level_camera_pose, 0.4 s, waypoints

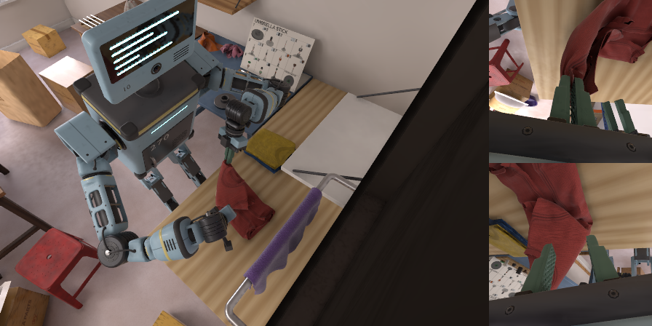R -111 917 424, 5 82 57, -80 37 -47, 40. L -96 845 623, -24 92 -30, 66 -7 -75, 4. Base. Camera 1854, -3 81 58, 100 4 0
R472729356505582557420537453040 L476711406476592470566493425004 B500500500

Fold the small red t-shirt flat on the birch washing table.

R474730360506588547426536443040 L473719408472593476570503428002
